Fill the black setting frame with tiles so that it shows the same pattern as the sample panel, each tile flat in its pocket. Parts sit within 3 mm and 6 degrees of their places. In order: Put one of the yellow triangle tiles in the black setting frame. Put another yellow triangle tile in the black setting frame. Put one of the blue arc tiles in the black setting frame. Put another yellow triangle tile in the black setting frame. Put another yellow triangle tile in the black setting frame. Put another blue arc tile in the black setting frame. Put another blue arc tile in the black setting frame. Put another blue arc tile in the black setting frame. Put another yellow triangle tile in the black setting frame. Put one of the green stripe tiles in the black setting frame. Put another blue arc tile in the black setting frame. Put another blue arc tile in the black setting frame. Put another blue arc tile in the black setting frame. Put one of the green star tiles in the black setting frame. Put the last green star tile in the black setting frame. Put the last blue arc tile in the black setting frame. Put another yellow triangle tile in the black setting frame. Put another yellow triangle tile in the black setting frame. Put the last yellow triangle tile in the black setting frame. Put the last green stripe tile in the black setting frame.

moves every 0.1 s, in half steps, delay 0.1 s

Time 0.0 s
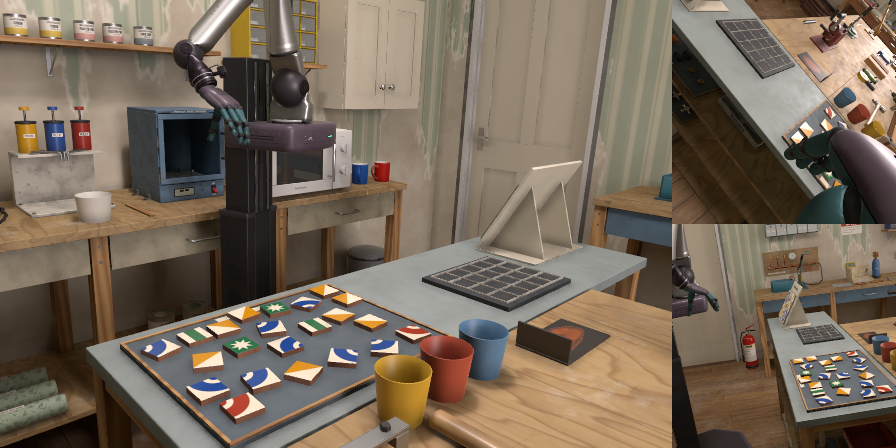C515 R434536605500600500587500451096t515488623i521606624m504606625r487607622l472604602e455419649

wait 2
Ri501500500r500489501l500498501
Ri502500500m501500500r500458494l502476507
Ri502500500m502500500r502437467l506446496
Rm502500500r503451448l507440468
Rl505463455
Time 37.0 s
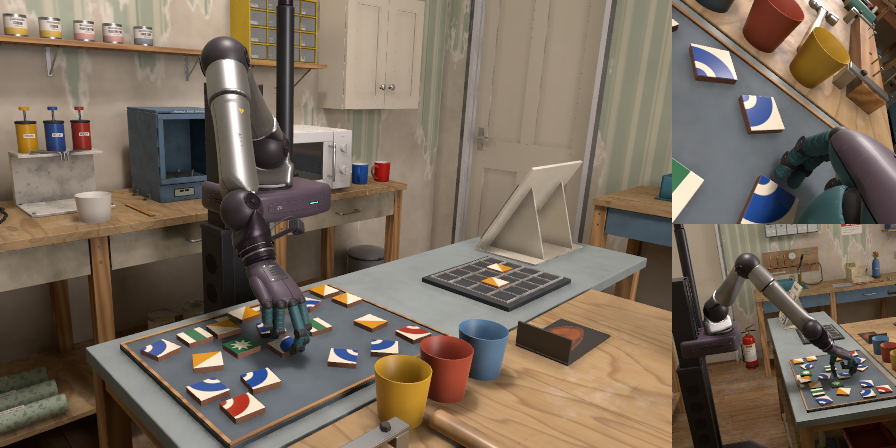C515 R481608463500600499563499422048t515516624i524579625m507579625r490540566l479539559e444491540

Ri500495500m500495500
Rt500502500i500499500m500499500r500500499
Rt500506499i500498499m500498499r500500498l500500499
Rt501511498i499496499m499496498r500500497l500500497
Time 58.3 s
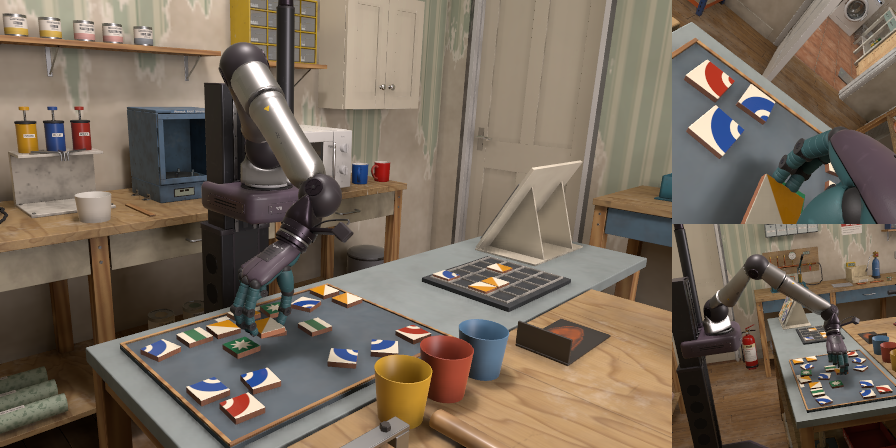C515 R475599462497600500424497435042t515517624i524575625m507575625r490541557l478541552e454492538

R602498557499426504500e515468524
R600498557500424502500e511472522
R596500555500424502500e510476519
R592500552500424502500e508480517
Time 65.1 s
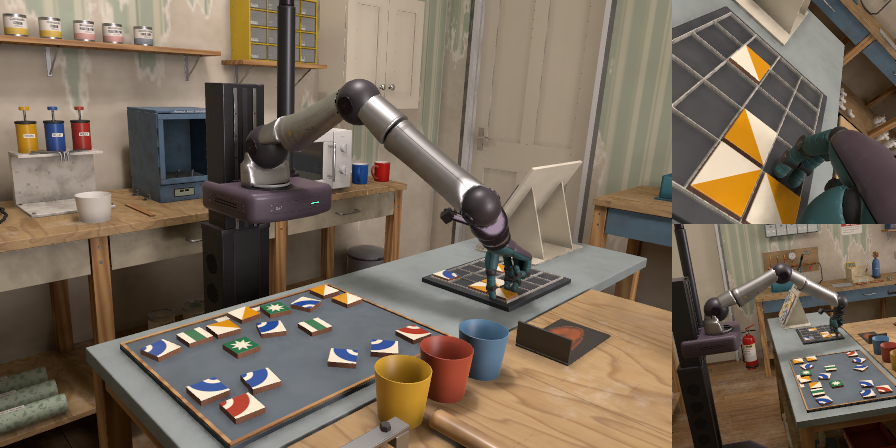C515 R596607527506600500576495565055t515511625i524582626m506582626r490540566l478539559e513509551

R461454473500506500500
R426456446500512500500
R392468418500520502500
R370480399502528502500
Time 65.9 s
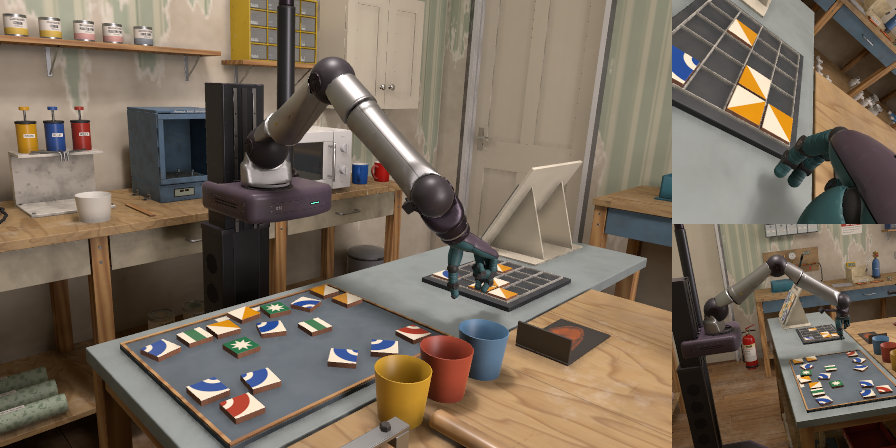C515 R568599505505600499589496546055t515511625i524582626m506582626r490540566l478539559e499498546

R353498386501546504500e429490473
R353498386501548504500e431496473
R351498386501548504500e435502474
R353498386502546502500e437510472
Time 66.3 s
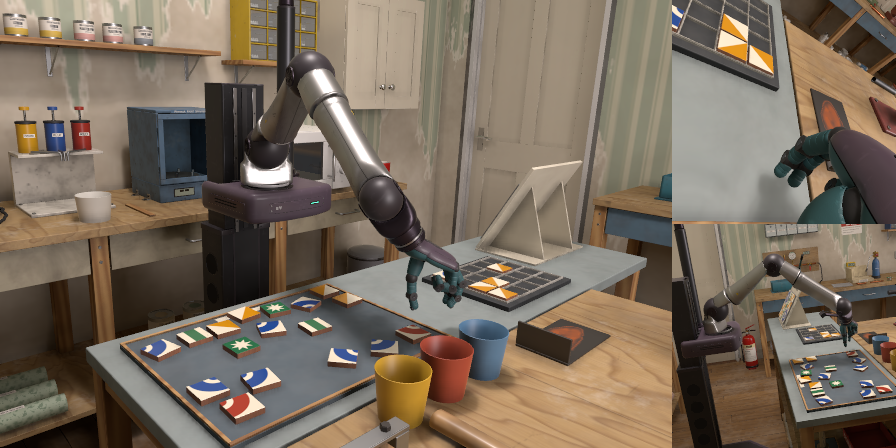C515 R546599487503600499597498523055t515511625i524582626m506582626r490540566l478539559e487496541

R353498384502544502500e439520470
R355500387502540502500e442530466
R357506389502536502500e444542465
R364514396502530502500e447554461
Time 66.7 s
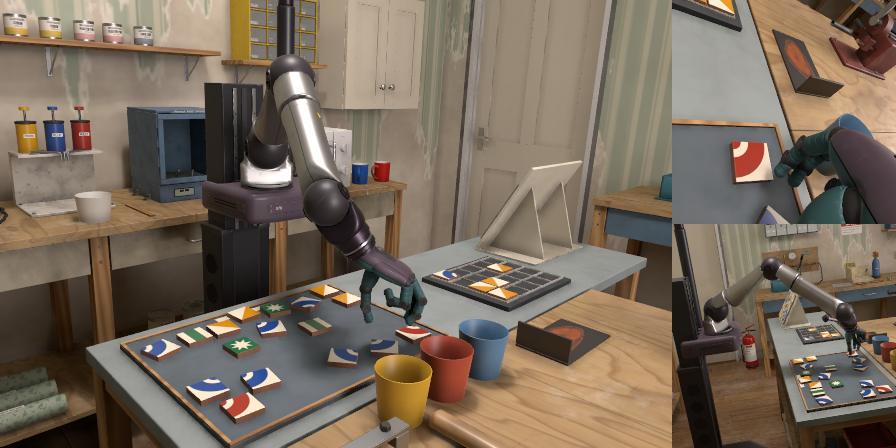C515 R524599468501600500600499499055t515511625i524582626m506582626r490540566l478539559e477498537

R392522418500522502500
R425526444500514502500
R457522470
hold
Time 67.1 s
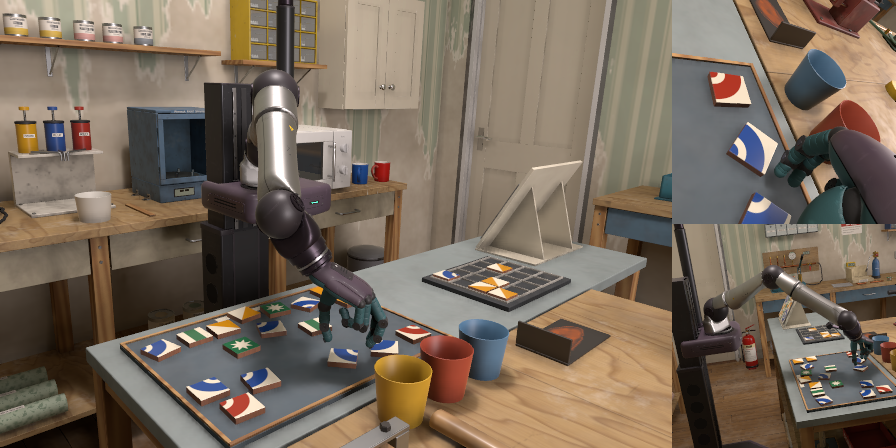C515 R507602455500600501599500488055t515511625i524582626m506582626r490540566l478539559e470506531

hold
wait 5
R502498502
R504498502
hold
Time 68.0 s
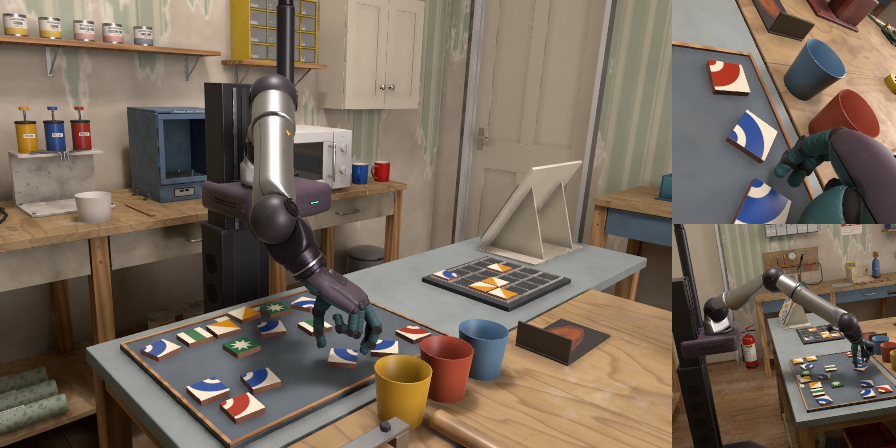C515 R506604454500600500599500487055t515511625i524582626m506582626r490540566l478539559e469508530

hold
hold
R499512504498502498500
R498524504t500501500i500499500m500499500
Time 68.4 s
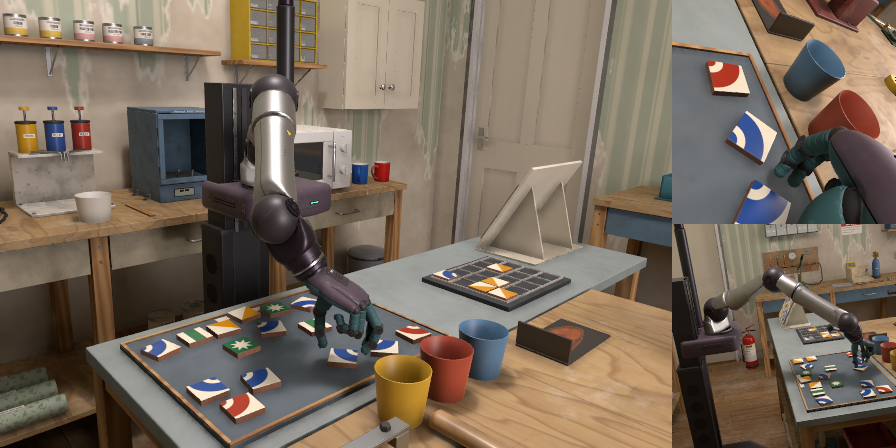C515 R506604454500600500599500487055t515511625i524582626m506582626r490540566l478539559e470508530

R497532506t500506499i499497499m500497499r500500499l501500499
R498528504t500505500i500495500m500495500r500500501l501500500
R499518504t500505500i500495500m500495500
R500510502t500504500i500495500m500495500r500500501
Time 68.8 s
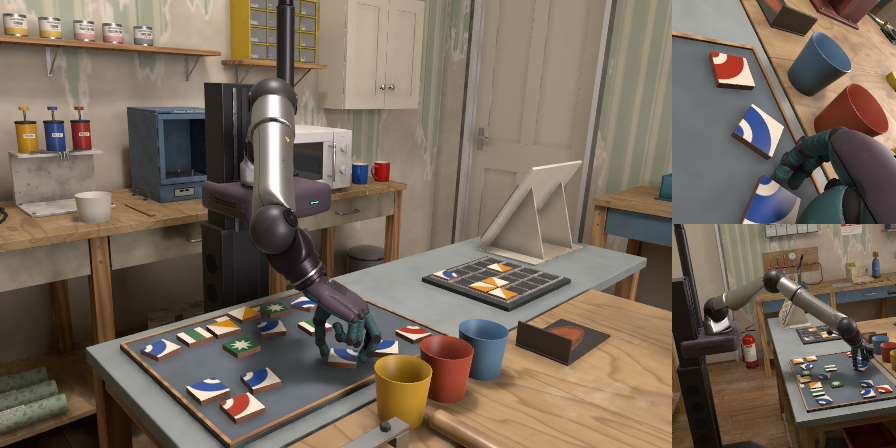C515 R506608454501600500599499486047t515516624i524578625m506578625r490540566l479539559e469510529

Rt500499500i500495500m500495500
Rt500502500i500499500m500499500r500500499
Rt500507499i500498500m500498499r500501498l500500499
Rt500513498i499497499m500497498r500500497l500500497
Ri499496499r500500497
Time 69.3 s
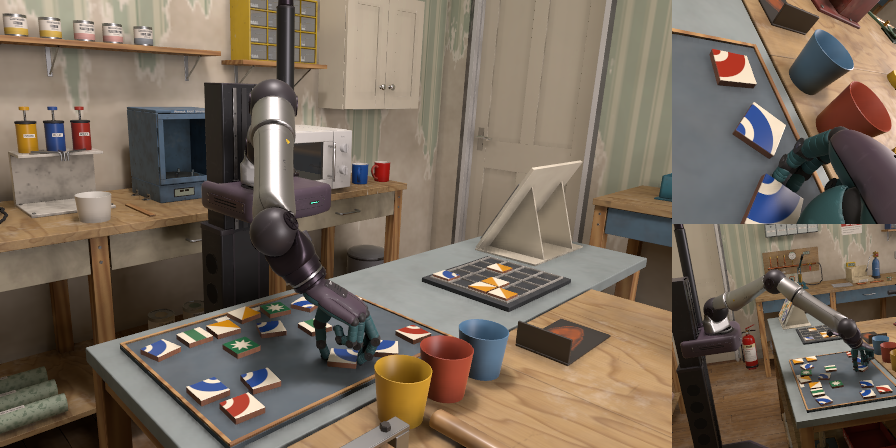C515 R506609454501600500599499486044t516517624i524576625m506576625r490540565l479540559e469511529

R500498502t500512498i499494499m500494499r500500497l501500497
R500484502r500500497
R503468506r500500497l500500498
R512450518500498498500r500500497l500500498
